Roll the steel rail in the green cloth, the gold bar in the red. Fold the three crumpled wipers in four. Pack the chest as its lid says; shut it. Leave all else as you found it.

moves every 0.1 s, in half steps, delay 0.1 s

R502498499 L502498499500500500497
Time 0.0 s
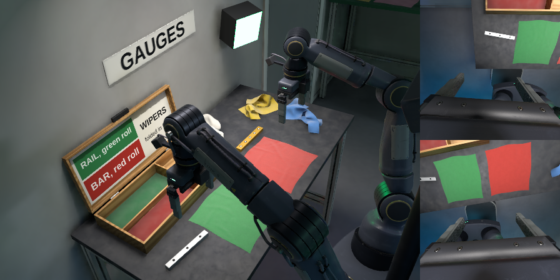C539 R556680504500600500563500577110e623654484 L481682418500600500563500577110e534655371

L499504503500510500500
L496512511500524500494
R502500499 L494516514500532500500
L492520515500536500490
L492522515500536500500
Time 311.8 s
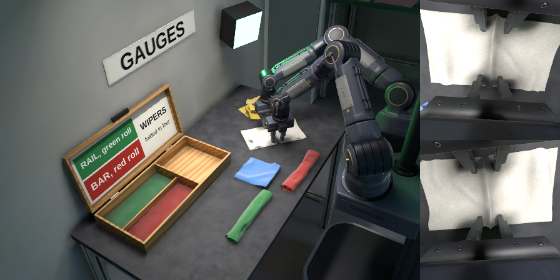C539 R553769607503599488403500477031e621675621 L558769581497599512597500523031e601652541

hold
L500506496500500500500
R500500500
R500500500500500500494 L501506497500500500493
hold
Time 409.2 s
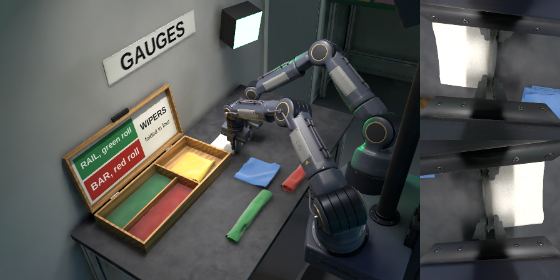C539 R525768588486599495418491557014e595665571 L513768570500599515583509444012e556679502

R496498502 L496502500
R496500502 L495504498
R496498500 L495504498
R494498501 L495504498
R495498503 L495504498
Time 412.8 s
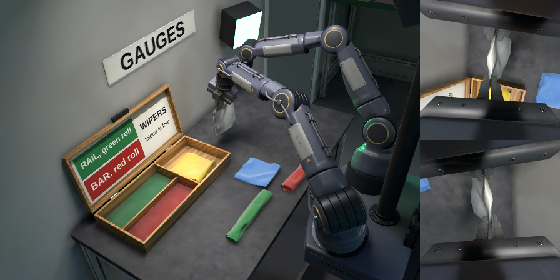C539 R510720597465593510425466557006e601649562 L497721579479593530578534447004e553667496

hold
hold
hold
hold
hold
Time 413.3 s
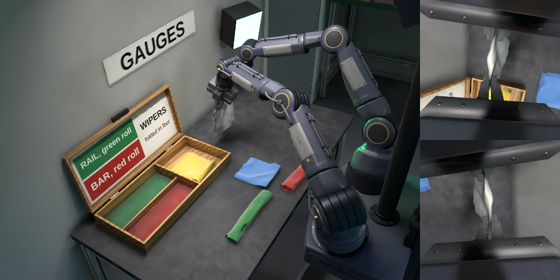C539 R510720597465593510425466557006e601649562 L497721579479593530578534447004e553667496

hold
hold
hold
hold
hold
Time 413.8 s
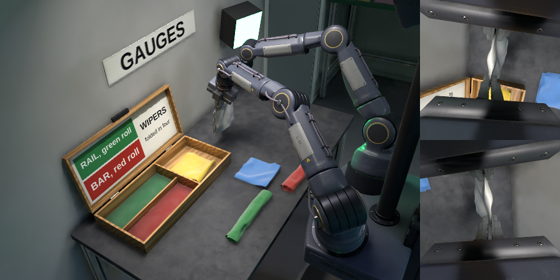C539 R510720597465593510425466557006e601649562 L497721579479593530578534447004e553667496

hold
hold
hold
hold
hold
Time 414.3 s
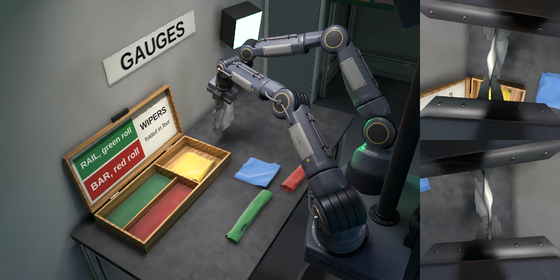C539 R510720597465593510425466557006e601649562 L497721579479593530578534447004e553667496

hold
hold
hold
hold
hold
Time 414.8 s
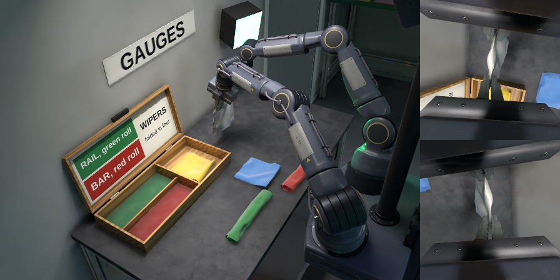C539 R510720597465593510425466557006e601649562 L497721579479593530578534447004e553667496

hold
hold
hold
hold
hold
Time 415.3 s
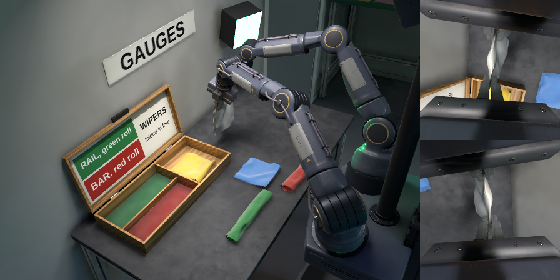C539 R510720597465593510425466557006e601649562 L497721579479593530578534447004e553667496

hold
hold
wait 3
R486488494 L485490492
R470480488501500502500 L470482486501500502500
R457478481504500503500 L459478480504500503500
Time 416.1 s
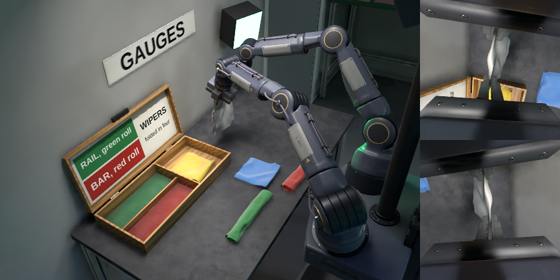C539 R509720597465593510425466557006e601649562 L496720579479593530578534447004e552667496

R458478479504500503500 L456478479
R456480475502500504500 L456480475502498504500
R457488472502500504500 L457488472502498504500
R458492470 L459492467502500504500
R457496463504500503500 L459496462502500504500
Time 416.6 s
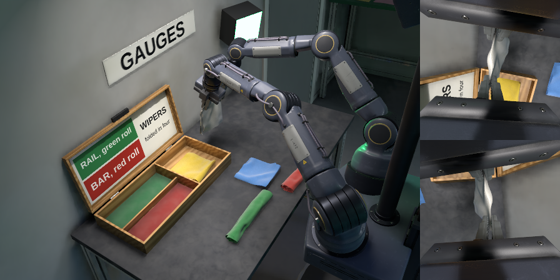C539 R497715592463592512426463556006e593651559 L484716574477592531577537448004e546666493

R457498459 L459498458502500504500
R458498456502500504500 L457498454502500504500
R458498456502500504500 L457498454502500504500e488486486
R457500454502500504500 L457500454e487490487
R456500453502500504500 L456500453504500503500e484488486
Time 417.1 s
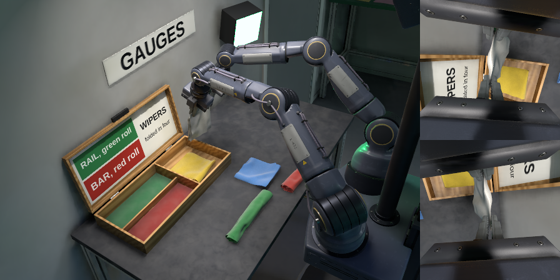C539 R484715581460591513427460555006e584653554 L471715562474591532576540449004e543660488

R457500454 L454500453e479490481
R457500454504500503500 L457500454502498504500
R455502455 L455502455502498504500
R455508455502500504500 L454508453502500504500
R453514456502500504500 L453514456502500504500
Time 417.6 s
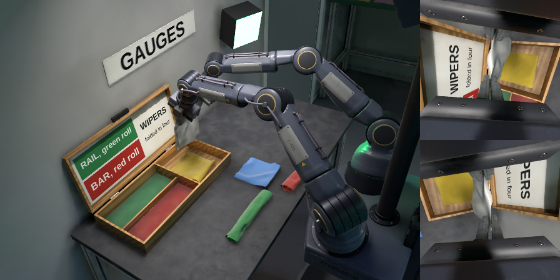C539 R473716570459590515427458554006e574657546 L460716552472590534576542450004e539657484

R458520465503500505500 L460520464502500504500
R466524477503500505500 L466524477504500504500
R478528491503502505500 L476528492504500504500
R485532501504502504500 L483530502503500505500
R488534508 L487532506503500505500
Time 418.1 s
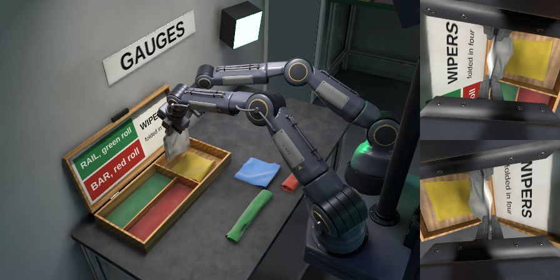C539 R462723563455588517430454554006e566664541 L449723544469588537574546451004e533658480

R491528509502500504500 L490530507
R494518505 L494518505502498504500
hold
L504498498
hold
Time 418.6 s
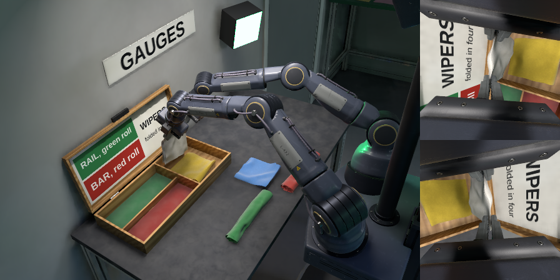C539 R460728564454587518430452553006e564668541 L447728546467587537573549452004e531661482

hold
hold
R504498500
L503498501
hold
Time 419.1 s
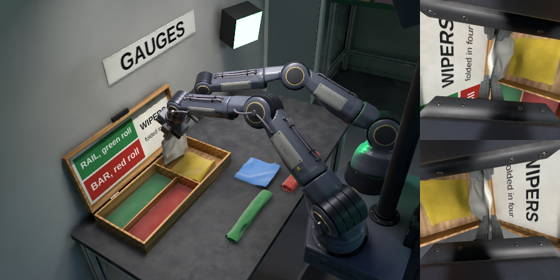C539 R460728564454587518430452553006e564668541 L447728546467587537573549452004e531661482

hold
hold
hold
hold
hold
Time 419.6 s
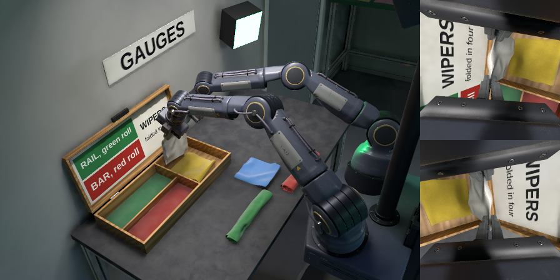C539 R460728564454587518430452553006e565668541 L447728546467587537573549452004e531661482

hold
hold
hold
hold
hold
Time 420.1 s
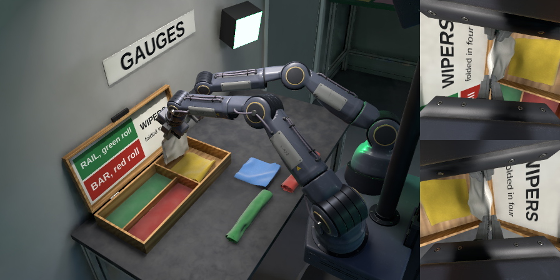C539 R460728564454587518430452553006e565668541 L447728546467587537573549452004e531661482

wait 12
R505510497501500502500 L504508496503500501500
R509520496504500504500e507496510 L508520494504500503500
R513526494504500504500 L512526492503500505500
R515528490503500505500 L515528490504500507500e514494506
R520532486503502505500 L520532486504500507500
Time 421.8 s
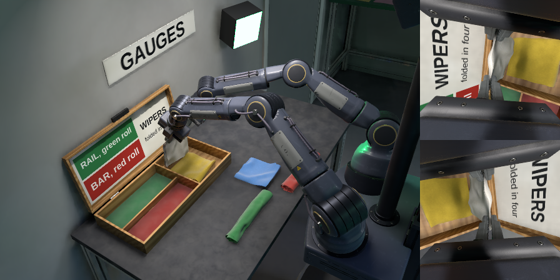C539 R461732563452585520431449552006e566666542 L448732545465585539572551453004e532660482

R525534483503502505500 L524534481503500505500
R527534482502500504500 L527534482
R529534481 L529534481
R530534479 L528532479
R530532479 L530532479
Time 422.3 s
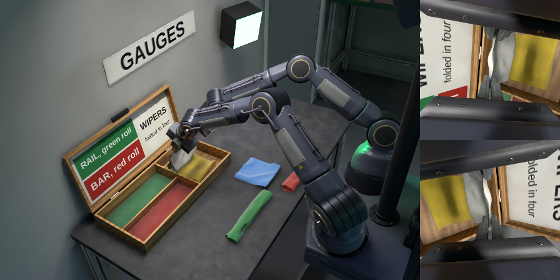C539 R466740560449583522434446552006e569661542 L454741542462583540570554454004e536656481

R530530480 L530532479
R530530480 L530530479
R528530479 L528528479
R527528482 L526528480
R527530482 L527530482
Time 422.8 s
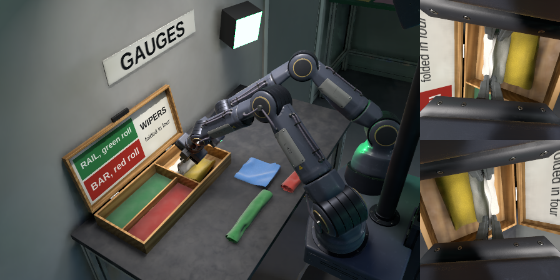C539 R474750554449583522434446551006e570657538 L462750536462583540571554454004e536653478

R526530480499500498500 L526530480499500498500
R527528482498500496500 L524528481
R523526484498500496500 L523526484499500498500
R521524485 L522524487498500496500
R519520488499500498500 L517518489
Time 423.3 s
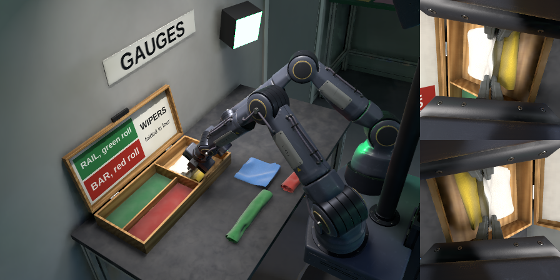C539 R480757550450584521433447552006e569656534 L467758532463584540571553454004e533652476

L510510493
R504502498
L502500499
hold
hold
hold
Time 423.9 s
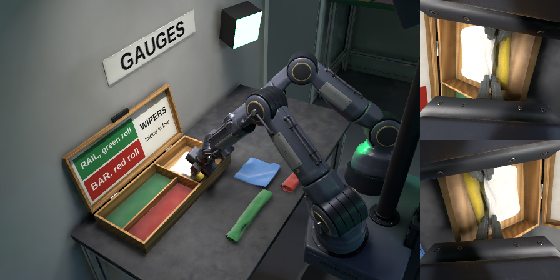C539 R483761548451585520432448552006e568656533 L470761530465585539572552453004e532652475

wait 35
R505498497499500498500 L504498496499500498500
R507498496 L506498495
R509498496499500498500 L508496494497500499500
R510496493498500496500 L508496494497500499500
R510496493 L509496496498500496500
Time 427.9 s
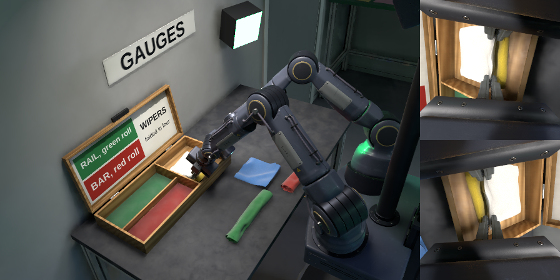C539 R484761547452586520431450552006e569656533 L471761529466586538572550453004e533652475

R508496494497500499500 L508496494e508500507
Le506502508
hold
L502500499
hold
R502500499500500500508 L502498499500500500510
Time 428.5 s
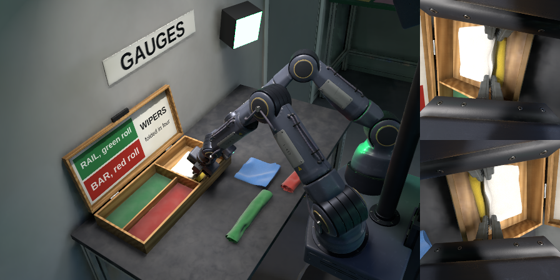C539 R485760546453587518431451553006e569655534 L472761528467587538573549452004e535651476

L502498499
hold
hold
hold
hold
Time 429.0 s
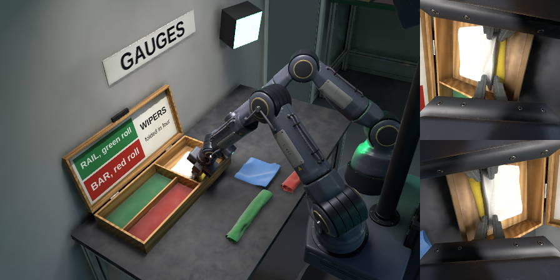C539 R485761546453587518431451553010e569655535 L472761528467587538573549452014e535651476

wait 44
R502498499500500500506 L502498499500500500506
R504496498
L504496498
R507492496 L506492495
R510488493 L510488493
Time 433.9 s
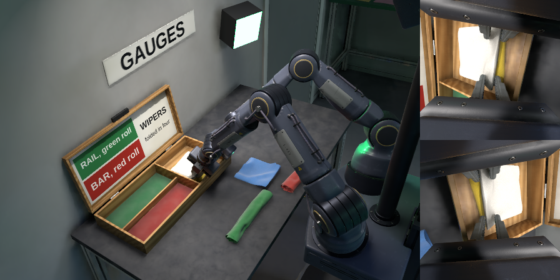C539 R486760546454587518431452553020e570655535 L473760528467587538573548452020e535651476

R513482489 L513482491
R514478488 L514478488
R517472489 L516472487
R519468488500500500504 L517468489500500500504
R517462489 L517464489
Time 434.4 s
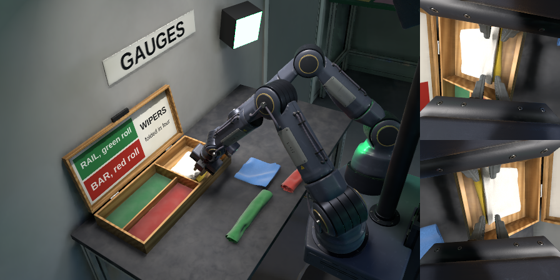C539 R488756544453587518431451553020e573650533 L475756526467587538573549452020e538646473

R516460487500500500508 L517458489500500500508
R515458490 L514458488
R513458491 L513458491
R508474494 L509472496
R504490496
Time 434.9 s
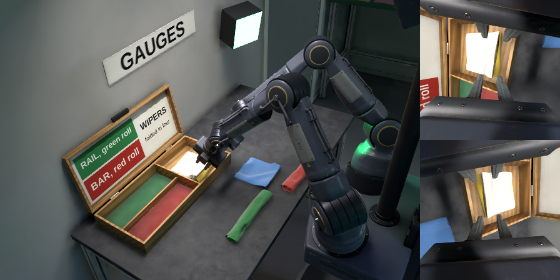C539 R493744541453586518431451553028e580643532 L480744523467586538573549453028e545639470

R502498499
hold
hold
hold
R524498499497500495500 L521498494496502496500
R547498499496500491503 L540498491494502492503
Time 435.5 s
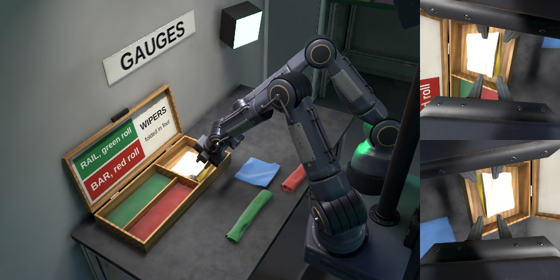C539 R493744541453587518431451553028e580643533 L480744523467587538573548452028e546639469

R563498500492500488500 L556496492493500490500
R568498497491498487500 L564498488490500489500
R575498498491500487500 L568498488489502487500
R578498495491500487504 L571498489490502485504e542492508
R579498492491500487500 L575498489491502487500e544494507
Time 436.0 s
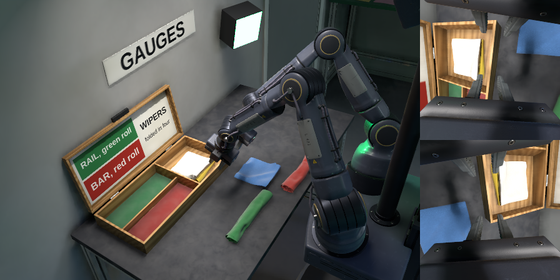C539 R508744541463592512426462556031e590638539 L494744521476592531577538448031e555636470

R577500493491500487500 L576502491491502487500e542494504
R580504491491500487500 L580504491491502487500
R585508491489500487500 L586506493492502488500
R590512488489498487500 L595510493492502488500
R590514488492500488500 L593514494490502489500
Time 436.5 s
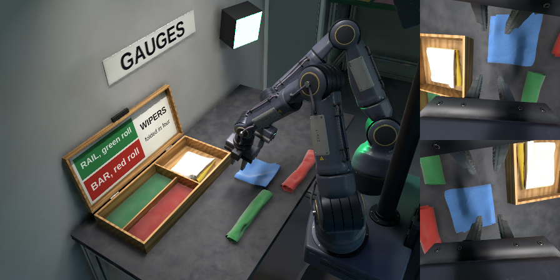C539 R528744539473596505423475558032e602634543 L512745519487596525580525445032e567634470

R578518486493500490500 L580518494490502489500e538504510
R564522486493500490500 L567522491493502490500e527506509
R544526485496500491500 L548528489496500491500e507508510
R530532483496500493500 L531532487496500493500e493508513
R518536487496498493500 L516536487497500495500e485512519
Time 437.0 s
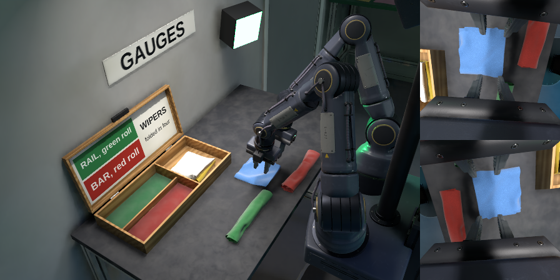C539 R548749536482598498421487559032e609633545 L534750517496598517580513442032e575634472

R512536492 L511536490497502495500
R506524495499500498500 L505524493
L503506496500500500500
hold
hold
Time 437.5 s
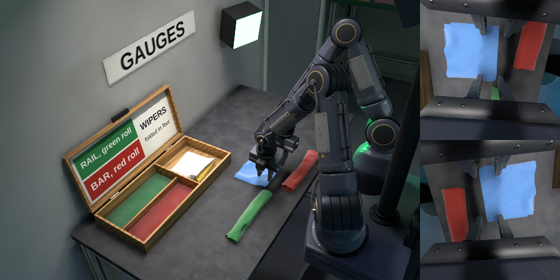C539 R551757534486599495420491559032e604635546 L537758515500599515581508441032e572637475

hold
hold
R499498498
R497498499 L499500498
hold
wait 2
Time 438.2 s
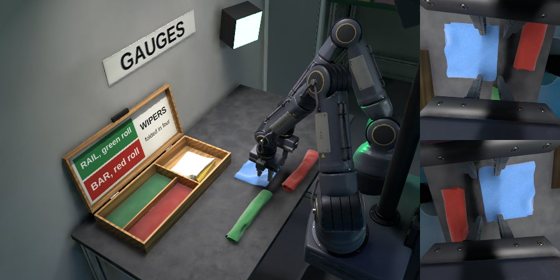C539 R551757534486599495420491559032e604635547 L537758515500599515581509442032e572637475

R496508497500496500504 L503506501500496500500
R492516497500494500505 L504514503500494500500
R489520496500492500500 L504520504500492500500
R489522496500492500500 L504522504500492500500
R494522496500494500500 L503522501500494500500
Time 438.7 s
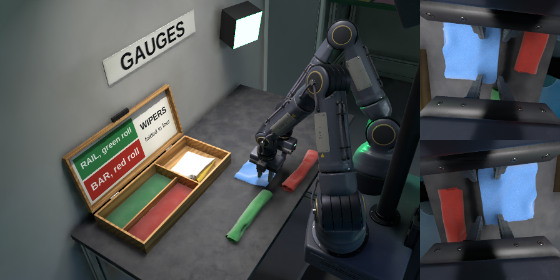C539 R549760534486599495418491556032e600637548 L537760516500599515583509445032e572638477

R497522499 L502522499
R499520498 L502522499
R499520498 L502520499
R501518497 L502518499
R501514497 L499514498
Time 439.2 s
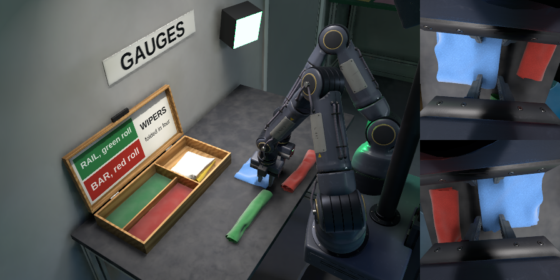C539 R548766534486599494416491554037e595641548 L538766516499599515584509447032e570642481

R502508499 L501508497
L501502497
hold
hold
R501500497500500500495
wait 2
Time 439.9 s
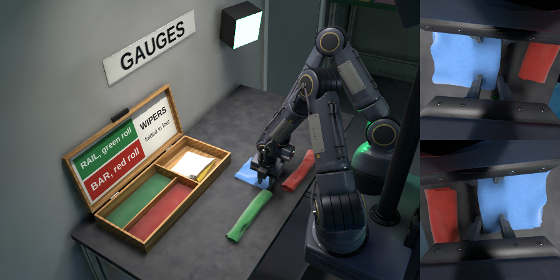C539 R548768534486599494416491554037e593642548 L538769516499599515584509447032e568643482

hold
hold
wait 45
R502500499500500500492 L501502497500498500495
R498500501
R498500501500500500490 L500502500500500500490
